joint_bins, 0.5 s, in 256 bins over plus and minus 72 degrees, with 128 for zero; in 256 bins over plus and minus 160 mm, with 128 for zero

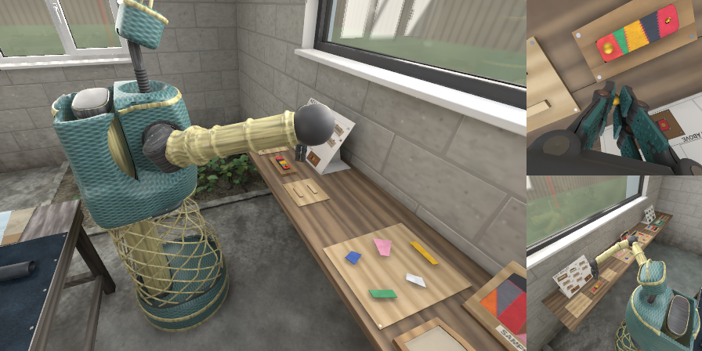R joints 116 42 59 112 103 72 -73, 691 -164 83, 0 0 -100, 71 70 0, 10. Torso joints 598. Base. Camera 32 -1070 733, 36 74 -57, 90 -44 1

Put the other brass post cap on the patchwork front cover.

124 120 136 134 126 129 68 0 128 128 128 128
